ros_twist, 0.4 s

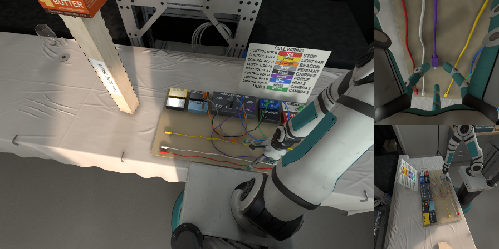R 331 -147 44, 0 -6 -100, 70 -72 5, 135, tips 0 -118 127, 112 -37 129, 13 18 147, -51 70 146, -21 -7 147. Base. Camera 5 197 870, 46 8 -88, 17 -99 0

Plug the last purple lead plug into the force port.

twist: {linear: {x: 0.000, y: 0.002, z: -0.031}, angular: {x: -0.01, y: 0.00, z: 0.02}}
gripper: {position: 0.136}
thumb: {thumb_x: 0.000, thumb_y: 0.000, thumb_z: 0.000}
index: {index_x: 0.000, index_y: 0.000, index_z: 0.000}
middle: {middle_x: 0.000, middle_y: 0.000, middle_z: 0.000}
ring: {ring_x: 0.000, ring_y: 0.000, ring_z: 0.000}
little: {little_x: 0.000, little_y: 0.000, little_z: 0.000}
cmd_vel: {linear: {x: 0.000, y: 0.000}, angular: {z: 0.000}}
